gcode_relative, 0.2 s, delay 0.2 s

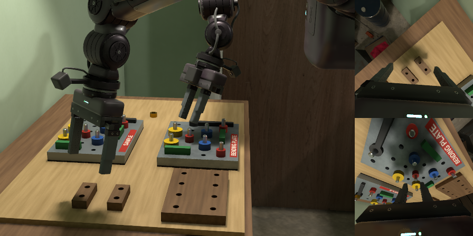R 406 10 100, 31 31 -90, -70 71 0, 32. L 567 331 120, 16 17 -97, 70 -71 0, 110. Base. Camera 297 1242 523, 11 -94 -33, -99 -11 0

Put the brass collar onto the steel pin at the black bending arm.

T1 G91 G1 X23.1 Y-41.8 Z-6.4 A-2.9 B3.2 C-0.1 S35.4
T2 G91 G1 X0.1 Y-0.3 Z0.1
